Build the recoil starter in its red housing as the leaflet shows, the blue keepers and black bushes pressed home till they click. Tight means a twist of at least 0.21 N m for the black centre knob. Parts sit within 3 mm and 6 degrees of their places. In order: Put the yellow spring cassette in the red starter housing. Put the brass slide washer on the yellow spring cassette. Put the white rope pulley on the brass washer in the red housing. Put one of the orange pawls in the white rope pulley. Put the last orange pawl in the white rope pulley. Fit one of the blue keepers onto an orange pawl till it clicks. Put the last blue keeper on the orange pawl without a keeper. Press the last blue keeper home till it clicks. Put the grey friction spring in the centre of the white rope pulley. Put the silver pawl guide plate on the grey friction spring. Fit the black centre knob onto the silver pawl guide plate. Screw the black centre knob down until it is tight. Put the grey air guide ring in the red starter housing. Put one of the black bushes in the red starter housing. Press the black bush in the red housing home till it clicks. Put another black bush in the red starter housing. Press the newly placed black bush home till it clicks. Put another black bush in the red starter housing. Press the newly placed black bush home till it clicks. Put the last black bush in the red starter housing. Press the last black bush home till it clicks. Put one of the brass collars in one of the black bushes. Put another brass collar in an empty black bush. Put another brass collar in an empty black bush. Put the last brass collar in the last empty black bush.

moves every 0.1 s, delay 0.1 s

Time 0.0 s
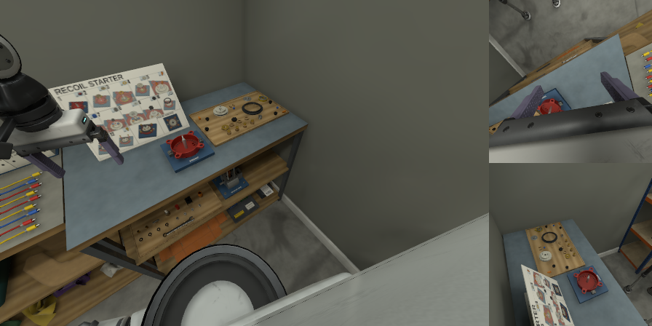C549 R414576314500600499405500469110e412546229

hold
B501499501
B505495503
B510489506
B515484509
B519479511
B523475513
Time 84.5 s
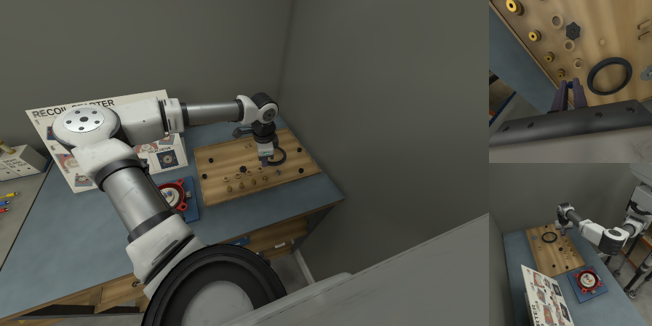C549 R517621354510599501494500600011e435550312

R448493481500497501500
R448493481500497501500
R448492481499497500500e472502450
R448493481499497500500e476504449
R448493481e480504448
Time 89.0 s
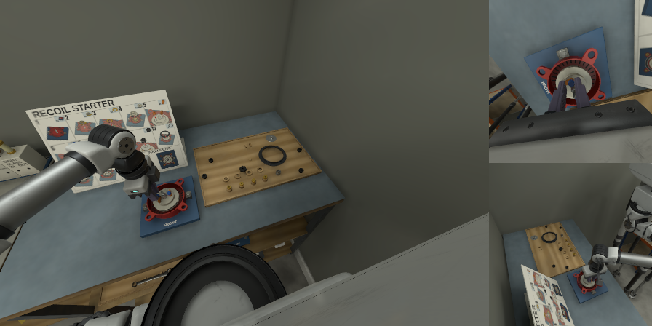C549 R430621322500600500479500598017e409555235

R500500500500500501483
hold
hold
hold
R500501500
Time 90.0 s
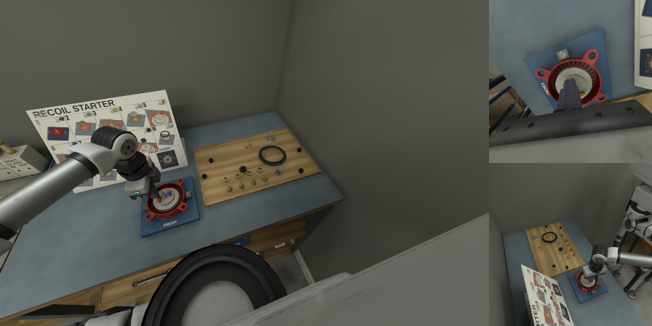C549 R430623322499600500479499598000e408555235

R500515500
hold
R500514500
R500510500
R500505500
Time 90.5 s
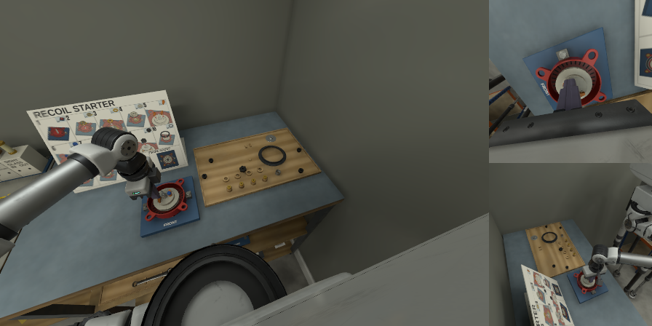C549 R430623322499600501479499598000e408556235

R501501501
R502498501499500500517
R502497501
hold
hold
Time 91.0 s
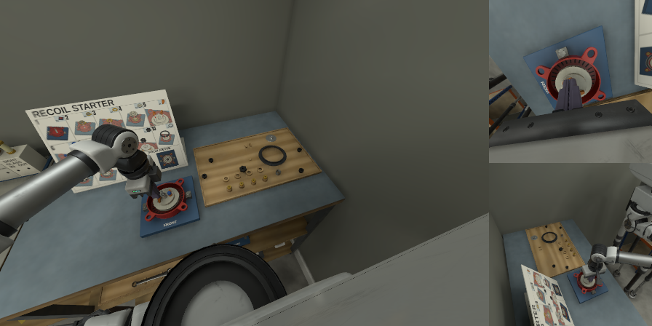C549 R431622322499600499479500598008e409554236

hold
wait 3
R500503500
R500505500
R500506500
R500506500
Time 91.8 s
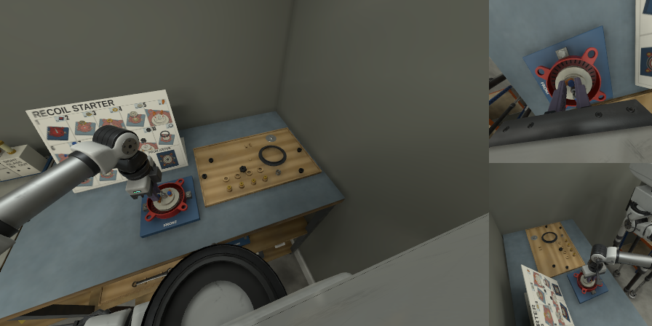C549 R431623322499600499479500598017e408555236

hold
hold
R500500500500500500483
hold
hold
hold
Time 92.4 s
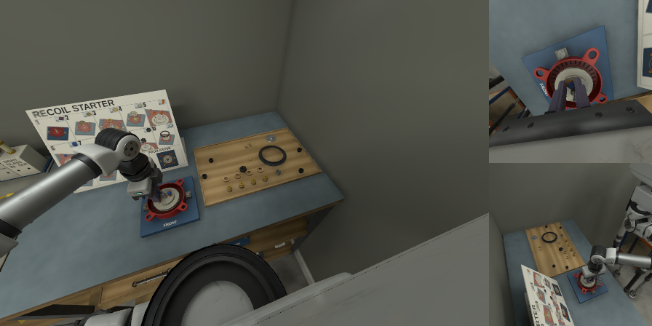C549 R431624322499600499479500598017e408555236

hold
hold
hold
R500498500
R500496500
hold
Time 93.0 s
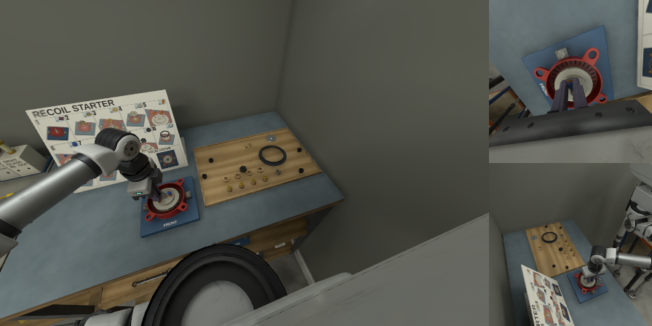C549 R431624322499600499479500598011e408555236

hold
hold
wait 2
R500502500500498500500
R500504499500497500510
R500503499500498500507
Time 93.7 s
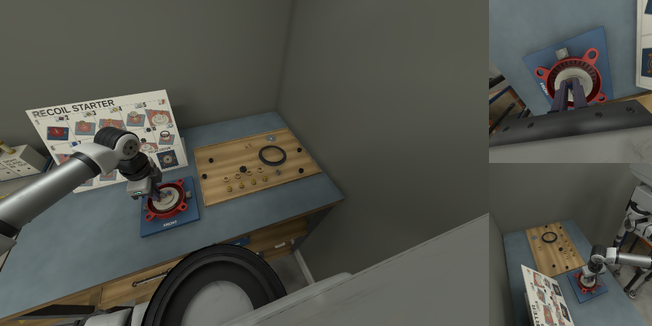C549 R431624322499600499478500598011e408555236

hold
R500500500
Re499505499
hold
hold
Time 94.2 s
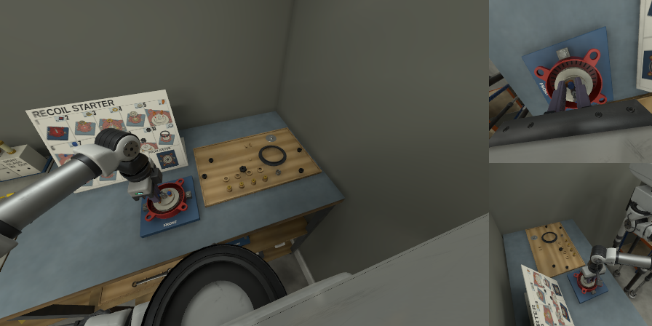C549 R431624322499600499476501597018e408556236

hold
hold
hold
R500493500
R500484500500500500516
R501477500500501500500
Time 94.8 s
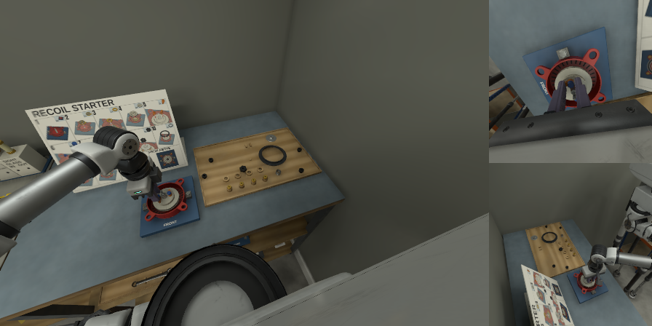C549 R431622322499600499476500597018e408556236

R505474502500502500500
R518479506500507499500
R532487511500513499500
R543496515500519500500
R550503517500523500500
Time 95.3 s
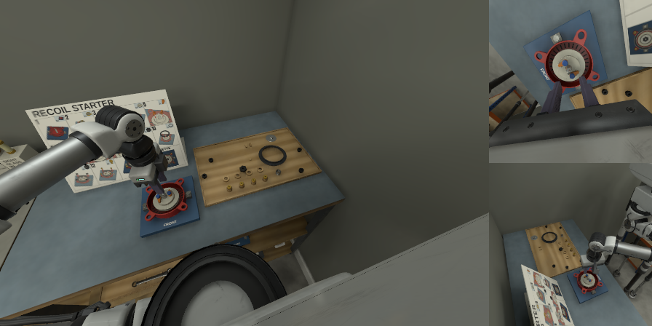C549 R441612325499600500491500600034e409550240

R552507517500527500500
R552509517500530500500
R553509518500532500500e503508552
R553509518500533500500e506510554
R552509517500534500500
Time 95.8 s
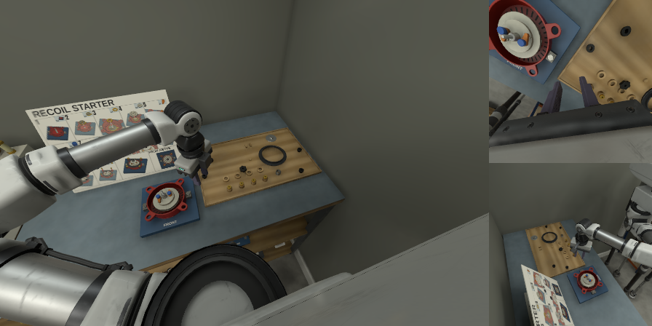C549 R469616335499600500545501590034e410551265

R552509517500535499500
R552508518500535499500
R552508518501534500500
R552509517501534500500
R552509517500533500500
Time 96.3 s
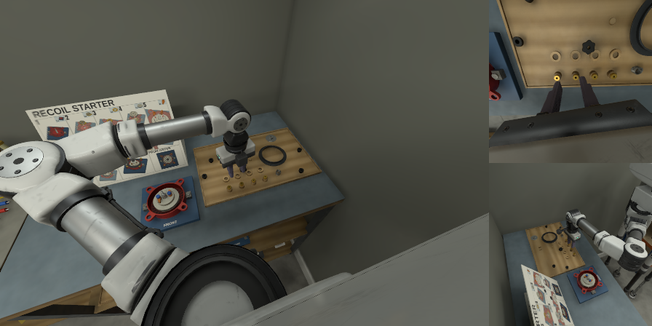C549 R498621344499600501590501543034e420555294

R552509517500530499500e535512546
R552508517501528499500e537512542
R548510516501525500500e537511537
R543511515500520500500
R535512512500515499500
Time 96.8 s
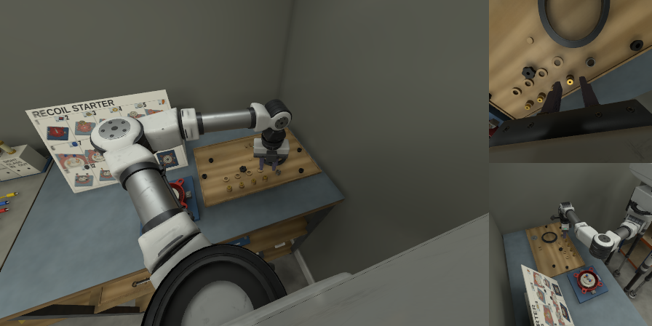C549 R525626353499600501600501491034e439561319

R525513508501511499500
R514511505501507500500
R507509503
R502505501500501500500
R500501500
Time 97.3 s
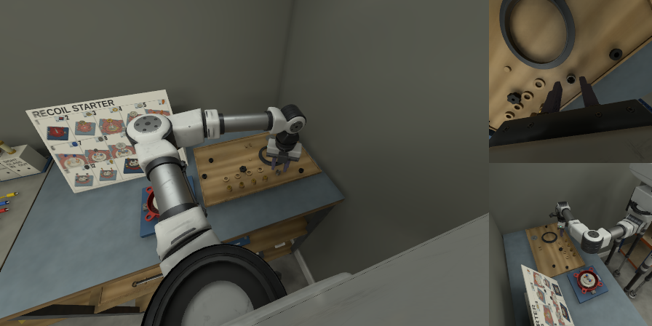C549 R535632356499600501597501476034e450564327

hold
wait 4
R500504500
R500507500
R500509500
R500509500
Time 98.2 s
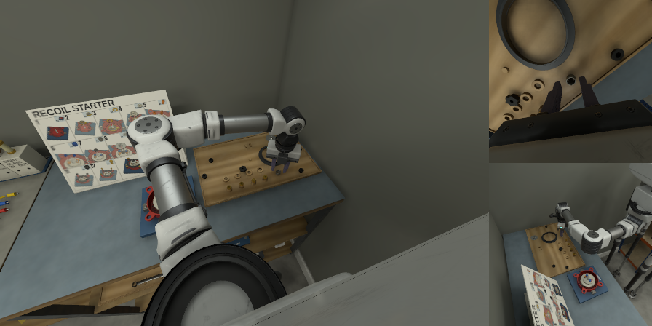C549 R535633356500600501597501476034e450565327

R500509500
R501508500
hold
R500501500
R499500500500500500474
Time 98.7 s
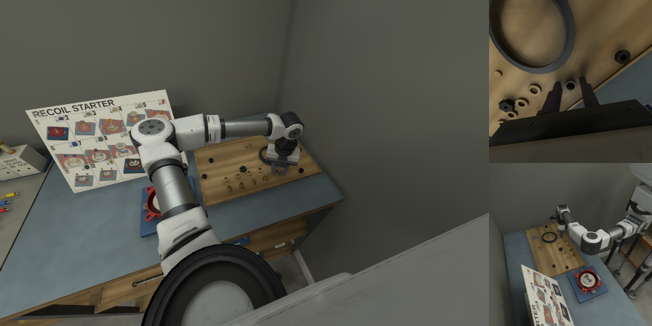C549 R535637356500600501597501476034e450567327

hold
hold
hold
hold
hold
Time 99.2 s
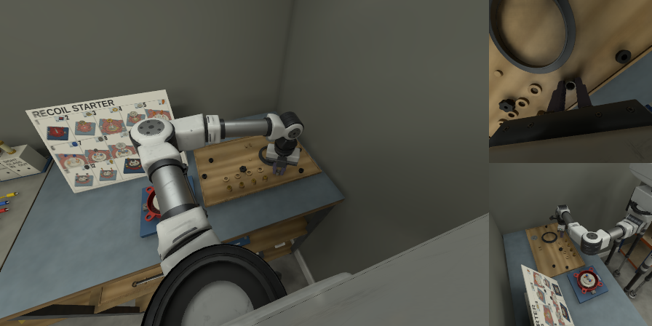C549 R535637356500600501597501476019e450567327

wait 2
R500494500
R499487499
R493480497500502500500
R484476494500504500500
R469477490500506500500
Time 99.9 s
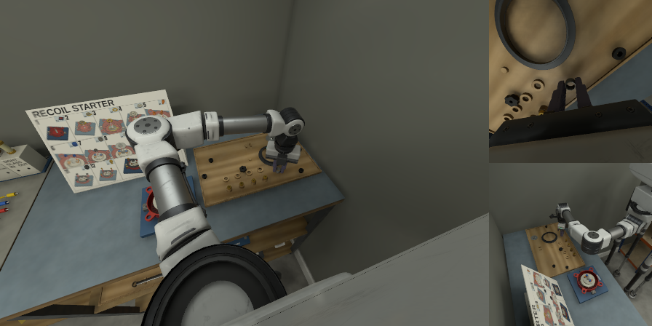C549 R534632356500600501597501475019e449565326

R457481486500509500500
R452485484500511500500
R451489483499512500500
R450491484499513501500e463502459
R450490484500513501500e465504456
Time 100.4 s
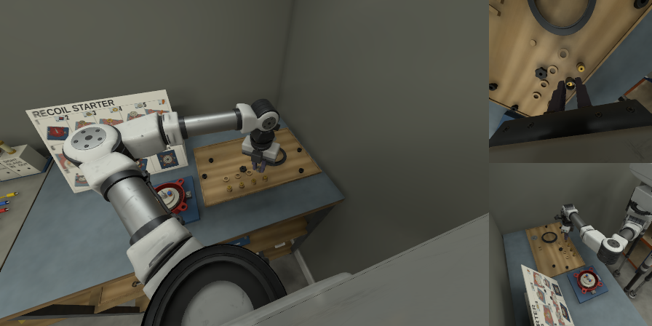C549 R512623349501600501591500458019e430560310

R450490483500514500500
R450490483499515501500
R450491484499515501500
R450491484499515501500
R450490483500515500500
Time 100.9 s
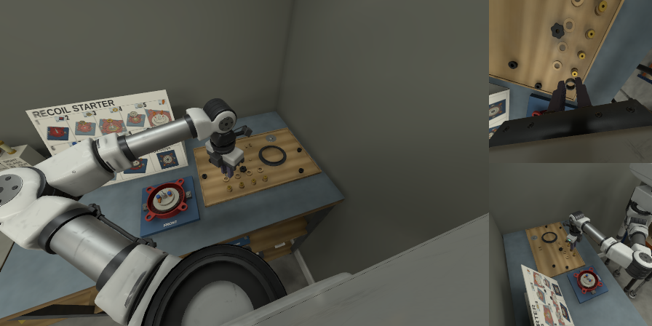C549 R484617340501600501576500436019e413562284

R449490483500514500500
R450491483500513501500
R450491484500513501500
R450492484499512501500e496509458
R451494484499511501500e499506462
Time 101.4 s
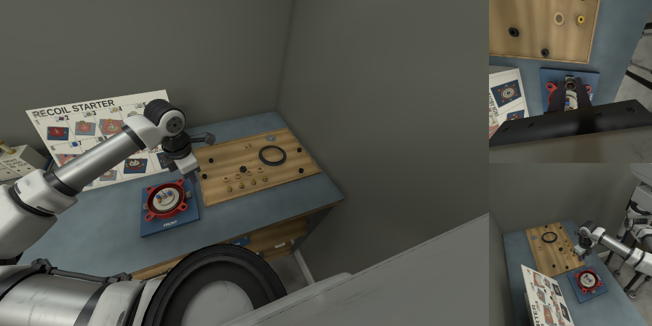C549 R457612331501600501557501418019e406565256

R457499486500508501500e502494464
R465505488500506501500e503491470
R478514492500504500500e502501482
R490520497500502500500
R497517500
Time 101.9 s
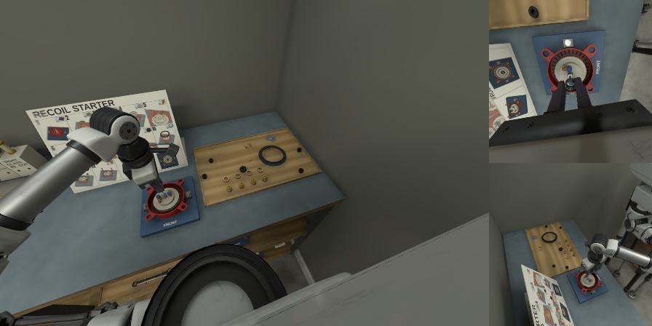C549 R436613324501600501545500410019e406566239

R500510500
R500505500
R500502500
hold
hold
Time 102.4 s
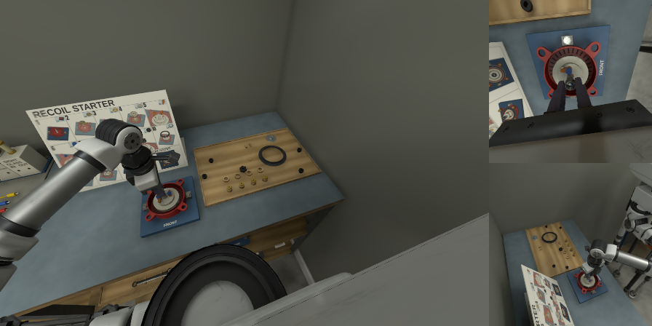C549 R436619324501600501544500410019e406568238

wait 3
R500502500
R500503501
R500504501
R500506500
R500509500
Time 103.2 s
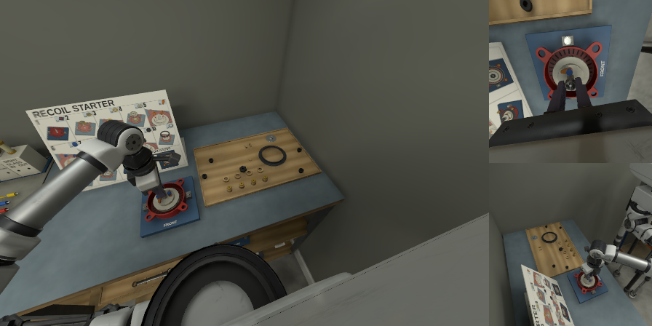C549 R436620324501600501544500410019e406569238

R500511500
R500510500
R500508500
R500505500
hold
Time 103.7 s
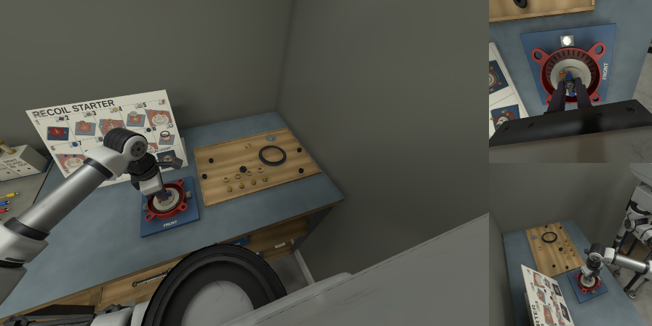C549 R436625324501600501544500410019e406571238

hold
R500501500500500500510
R500501500500500500507
hold
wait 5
R500493500
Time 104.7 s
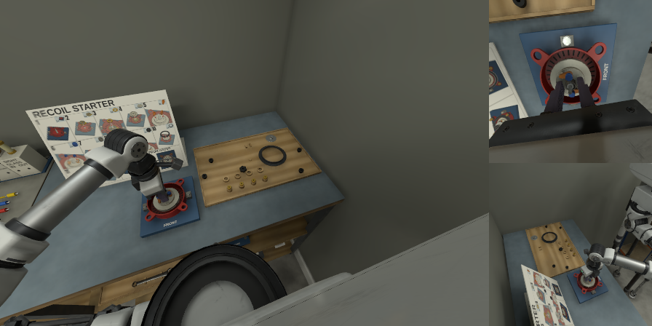C549 R436625324501600501544500410026e406571238

R500486500
R500479500
R502475501500500500508
R508476507
R516481514
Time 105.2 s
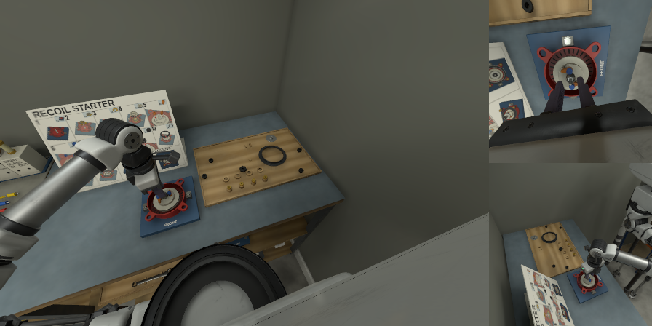C549 R436617324501600501544501410026e406567239

R528490524500501500500
R537498533
R541504537
R541507537
R541508536500501500500
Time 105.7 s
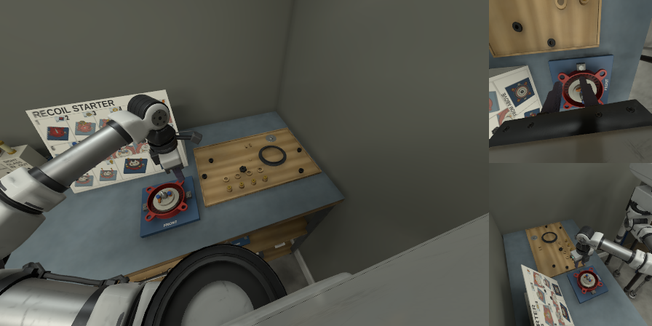C549 R452613338500600501543500410034e407562259

R542508537
R542508537e517504553
R541508536
R541508536501501499500
R541508537
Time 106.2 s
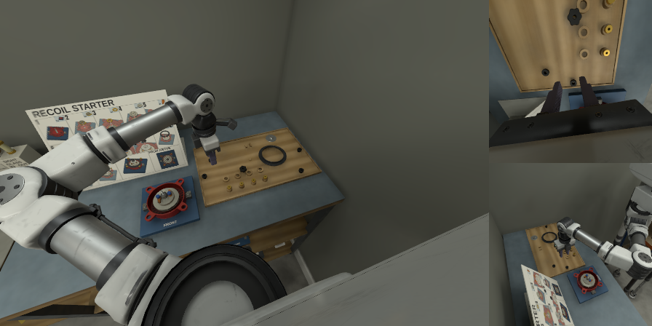C549 R474617358500600500543500410034e415562289

R541508537
R541508537500501500500
R541508536
R541508536
R541509537
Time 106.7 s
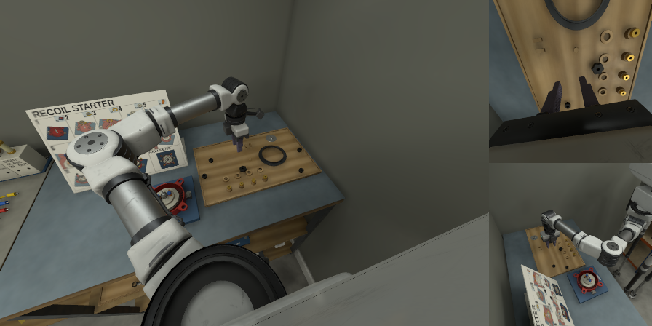C549 R497621378500600500541500409034e433563314

R541509537501501500500
R541508537
R540508536501501499500
R538510534
R534511531
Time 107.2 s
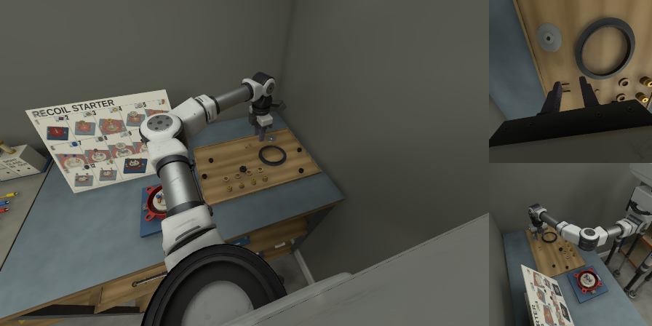C549 R520626397501600500540500408034e458566331

R527513525
R519513519
R510511512
R504509506
R501505502
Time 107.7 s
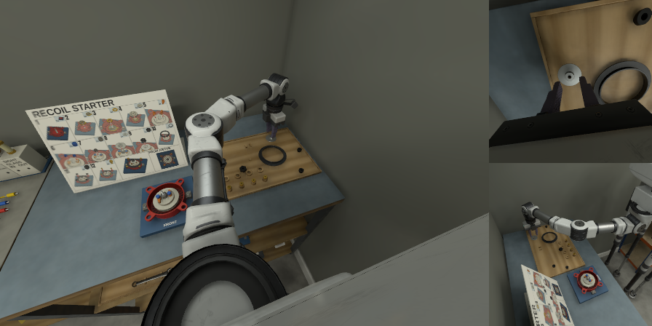C549 R533632409501600500540500408034e477571338

hold
R500500500
hold
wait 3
R501505500
R502509500
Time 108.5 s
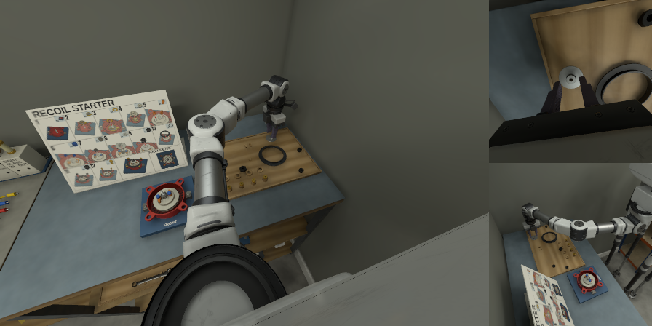C549 R533634410501600501540500408034e478572338

R501511500
R500510500
R500506500
R500502500
hold
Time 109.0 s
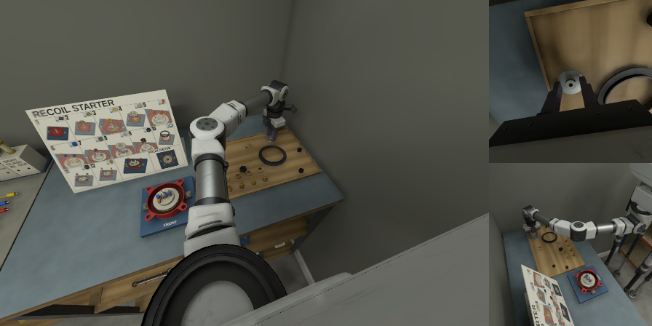C549 R534638410501600500540500408034e478574338

R500500500500500500474
R500500500
hold
hold
hold
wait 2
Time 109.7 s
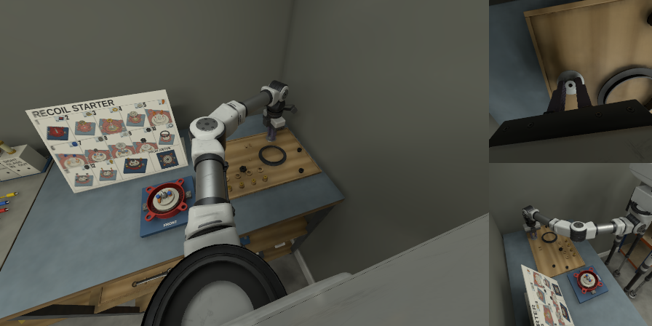C549 R534639410501600501540500408019e478574338

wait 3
R500493500
R499486499
R492479493
R484476486
R473477477
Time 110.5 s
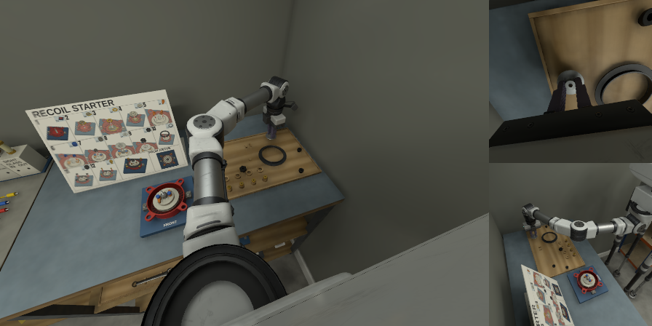C549 R532633409501600501540500408019e475571338

R465483468
R459487464e447495477
R458490463e450496474
R458492463499499500500
R458492463
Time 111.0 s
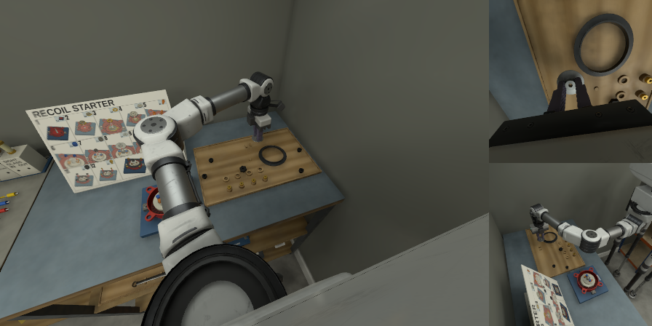C549 R514624392501600501540501408019e450566327

R458491463
R459492463
R459493463499499500500
R458492463
R457491463
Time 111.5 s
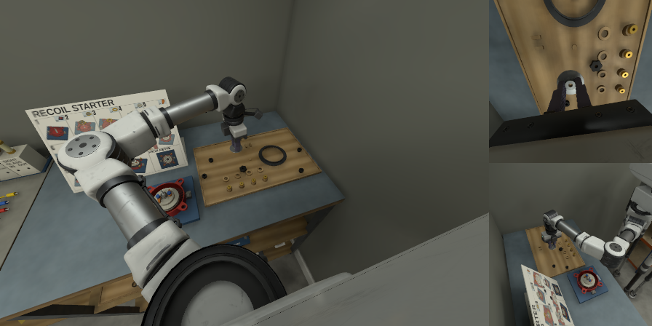C549 R491619372501600501541501409019e427562307

R458492463
R458492463499499501500
R458492463e477501449
R458491463
R458492463
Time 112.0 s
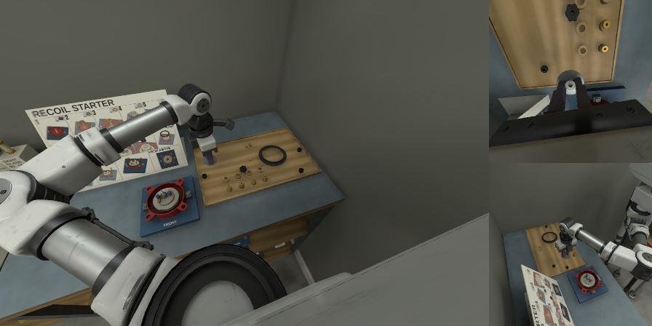C549 R468615352500600501542501409019e412561281

R458492464499499500500
R458492464
R460495465
R464498468
R471503475
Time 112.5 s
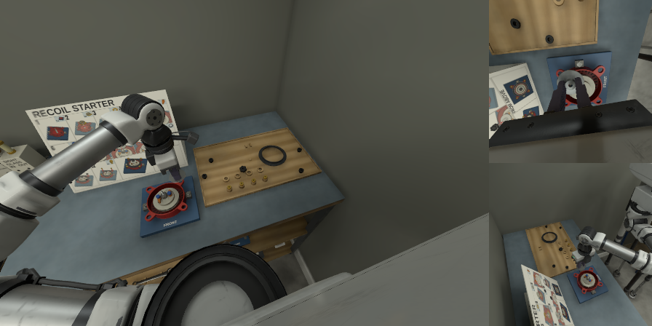C549 R446611333501600501543500410019e406562251

R479508482
R488510489
R495509496
R498505500
R500502500
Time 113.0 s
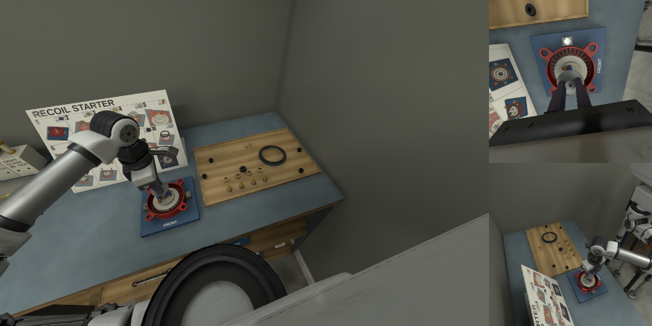C549 R436615324501600500543500410019e406566239

hold
hold
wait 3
R499501500
R499503500
R499505500
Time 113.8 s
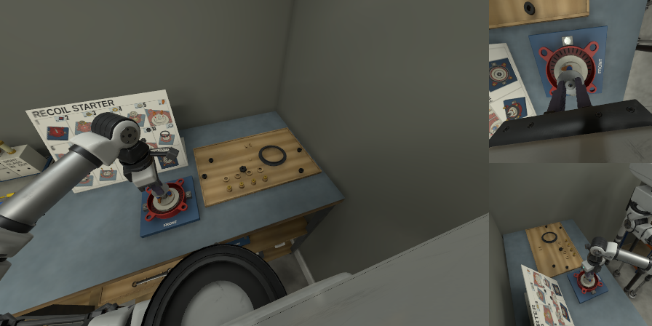C549 R436615324501600500543500410019e406566239

R500506500
R500509500
R500511500
R500511500
R500508500
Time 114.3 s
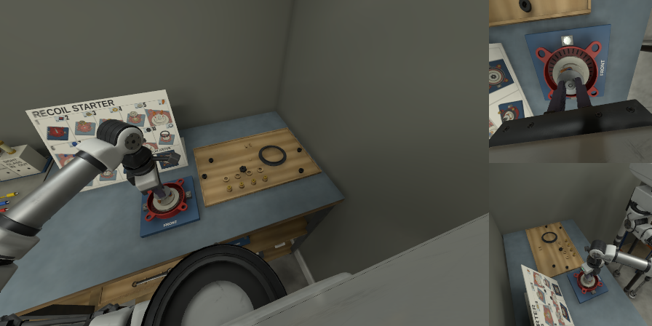C549 R436620324501600500543500410019e406568238

R500504500
hold
R500501500
hold
R500501500500500500510
R500501500500500500507
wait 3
